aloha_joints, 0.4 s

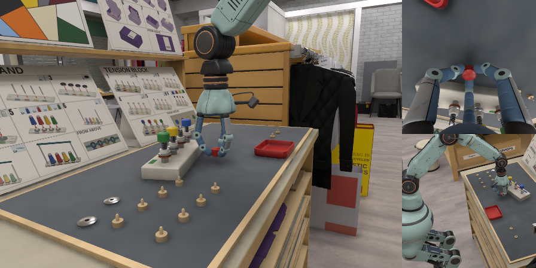R joints 8 31 91 3 46 -98, 514 -78 40, 0 0 -100, 3 100 0, 21, tips 0 -18 146, 16 9 146, -16 10 147. Torso joints 156. Base. Camera 228 502 221, 48 -85 -21, -87 -49 -4
[0.147, 0.544, 1.596, 0.046, 0.805, -1.713, 0.15, 0.000, -0.018, 0.146, 0.016, 0.009, 0.146, -0.016, 0.010, 0.147, 0.156, 0.000, 0.000, 0.000]

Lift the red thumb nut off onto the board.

[0.150, 0.556, 1.630, 0.049, 0.757, -1.522, 0.04, 0.000, -0.016, 0.146, 0.013, 0.008, 0.145, -0.013, 0.008, 0.146, 0.156, 0.000, 0.000, 0.000]
